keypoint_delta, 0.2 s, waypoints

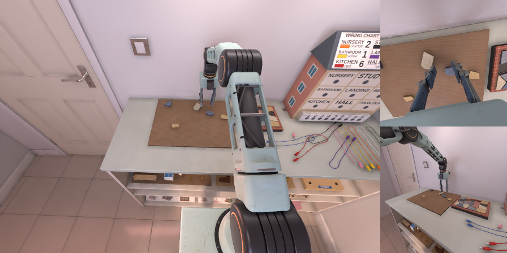R 97 637 688, 0 100 -2, 100 0 8, 48. Base. Camera 707, 0 78 62, 100 0 0

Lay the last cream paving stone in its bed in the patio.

R445513503507501534495499467 B500499500
